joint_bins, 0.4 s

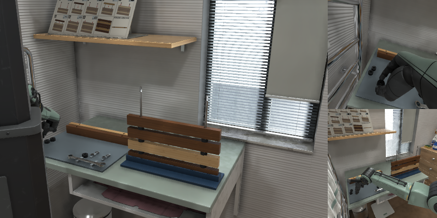R joints 11 -6 99 -13 -53 53, 564 -103 829, 29 22 -93, 60 -80 0, 7, tips 20 37 148, 21 75 150, 8 53 80, -13 49 72. Torso joints 751. Base. Camera -745 -152 1342, 89 -33 -31, -34 -94 1

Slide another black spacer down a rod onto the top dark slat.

168 116 176 161 98 77 0 128 128 128 128 128 128 128 129 126 128 128 126 128 128 128 128
